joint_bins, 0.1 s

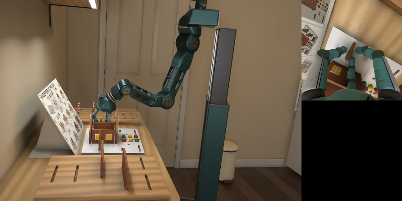R joints -41 15 100 -25 -73 -160, 476 243 48, 19 -9 -98, -95 -27 -16, 25, tips 0 -23 153, 17 10 152, -17 10 152. Torso joints 726. Base. Camera 64 1557 513, 12 -97 -22, -99 -14 7

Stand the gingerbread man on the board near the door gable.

128 128 128 128 128 128 48 128 128 128 129 128 128 127 129 129 128 128 128 128
